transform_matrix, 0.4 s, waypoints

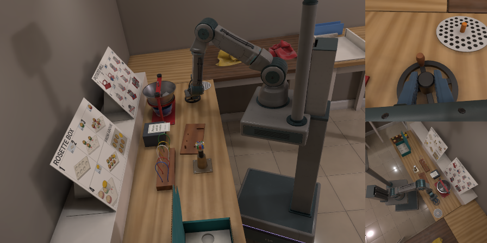R 582 -133 31, 47 -64 -61, -80 -59 1, 24. Base. Camera -164 1330 995, 41 -71 -58, -90 -42 -13
matrix: 0.365 -0.805 0.468 0.582 -0.486 -0.593 -0.641 -0.133 0.794 0.007 -0.608 0.031; gripper: 0.024
base: 0.000 0.000 0.000

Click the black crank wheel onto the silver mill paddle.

matrix: 0.365 -0.805 0.468 0.582 -0.486 -0.594 -0.641 -0.133 0.794 0.007 -0.608 0.048; gripper: 0.000
